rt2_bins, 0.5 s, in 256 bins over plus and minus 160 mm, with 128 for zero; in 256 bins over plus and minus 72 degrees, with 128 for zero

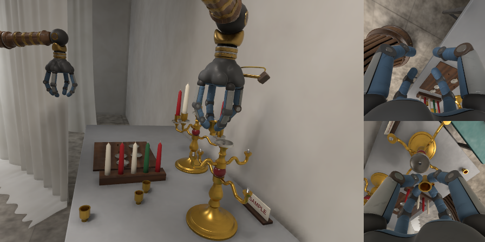R 604 -569 321, 0 1 -100, -87 49 1, 24, tips 0 -20 179, 23 0 178, 0 24 179, -21 1 179. L 471 359 259, 0 0 -100, 66 75 0, 59, tips 0 40 179, 39 0 179, 0 -39 179, -39 0 179. Camera 93 -936 468, 69 68 -24, 71 -69 11

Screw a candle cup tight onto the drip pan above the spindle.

0 142 107 122 128 128 135 243 128 128 128 128 128 128 128 128 128 128 128 128 128 128 128 128 128 128 178 128 128 128 128 128 128 128 128 128 128 128 128
